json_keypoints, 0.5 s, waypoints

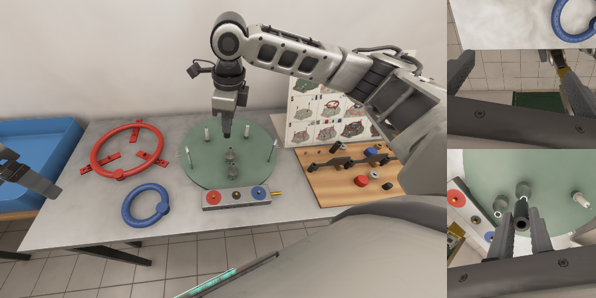R 416 -163 1025, 0 0 -100, 83 -56 0, 19. L 367 254 1066, 0 0 -100, -50 -87 0, 110. Base. Head -22 52. Camera 110 -28 1341, 58 -23 -78, -37 -93 0
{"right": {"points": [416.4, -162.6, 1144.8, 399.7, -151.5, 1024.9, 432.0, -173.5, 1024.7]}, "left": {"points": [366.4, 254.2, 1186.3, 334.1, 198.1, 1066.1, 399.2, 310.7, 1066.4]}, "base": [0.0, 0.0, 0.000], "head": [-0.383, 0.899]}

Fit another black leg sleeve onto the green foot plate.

{"right": {"points": [430.9, -36.3, 1147.5, 415.4, -28.3, 1027.7, 445.2, -42.9, 1027.4]}, "left": {"points": [366.0, 254.4, 1185.7, 333.7, 198.3, 1065.6, 398.8, 310.8, 1065.8]}}
